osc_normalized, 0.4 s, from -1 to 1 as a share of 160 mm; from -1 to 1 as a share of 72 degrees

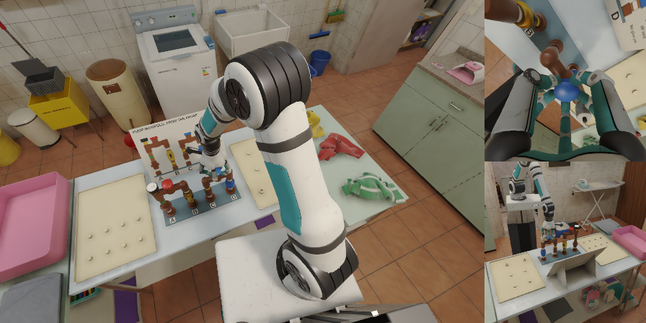R 494 186 224, 1 0 -100, 18 -98 0, 37, tips 0 -25 145, 25 -7 146, 16 23 145, -15 22 145, -22 -8 145. Base. Camera 10 173 978, 56 -12 -82, -20 -98 0

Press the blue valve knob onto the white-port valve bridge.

[0.009, 0.006, 0.076, 0.000, 0.000, 0.000, 0.72, 0.000, 0.000, 0.000, 0.000, 0.000, 0.000, 0.000, 0.000, 0.000, 0.000, 0.000, 0.000, 0.000, 0.000, 0.000, 0.000, 0.000, 0.000]
